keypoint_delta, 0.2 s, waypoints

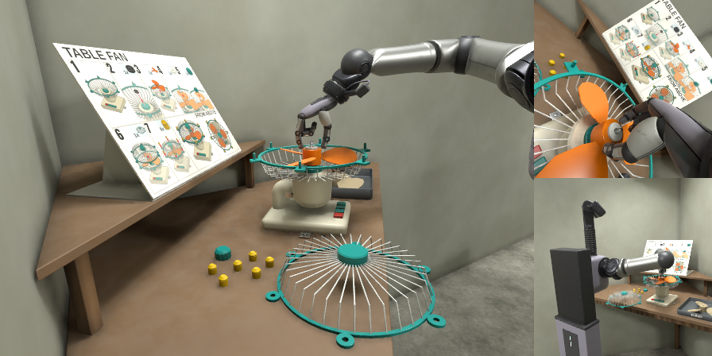R 100 142 780, -3 100 0, -100 -3 3, 25, tips 13 13 105, 12 65 105, 5 36 62, -8 34 55. Base. Camera 1096, -1 27 96, 100 4 0

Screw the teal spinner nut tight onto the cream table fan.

R500492500495500500504500500t500501500i500501500m500500501r500500500 B500500500
